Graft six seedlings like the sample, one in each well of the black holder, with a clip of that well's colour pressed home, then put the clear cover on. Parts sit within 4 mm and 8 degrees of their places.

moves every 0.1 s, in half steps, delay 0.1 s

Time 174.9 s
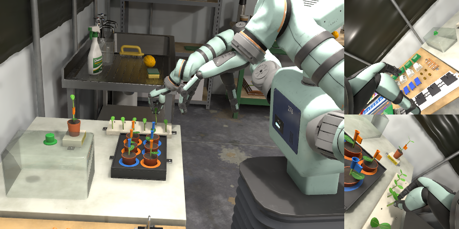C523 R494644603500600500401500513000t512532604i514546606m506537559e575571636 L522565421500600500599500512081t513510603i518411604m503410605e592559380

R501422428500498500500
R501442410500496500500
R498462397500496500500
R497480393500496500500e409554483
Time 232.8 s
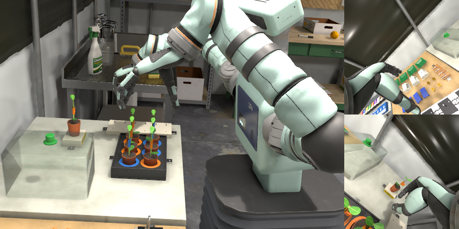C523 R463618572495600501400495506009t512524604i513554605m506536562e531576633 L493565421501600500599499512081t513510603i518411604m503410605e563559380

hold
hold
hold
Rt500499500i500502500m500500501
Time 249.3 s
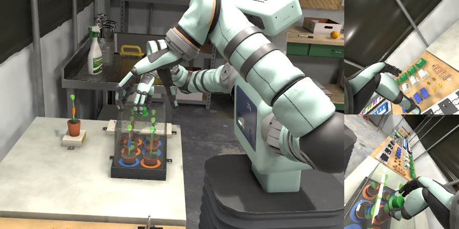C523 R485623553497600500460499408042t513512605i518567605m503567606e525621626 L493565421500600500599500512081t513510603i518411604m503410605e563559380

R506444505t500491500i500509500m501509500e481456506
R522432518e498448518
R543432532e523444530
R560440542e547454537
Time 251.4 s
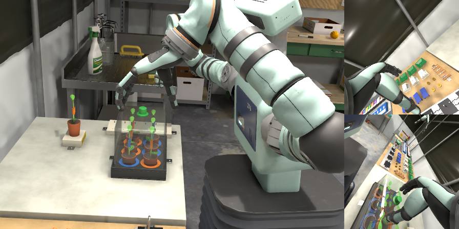C523 R501602566498600500461499408060t513503605i518576605m504576606e537605636 L493565421500600500599500512081t513510603i518411604m503410605e563559380

done
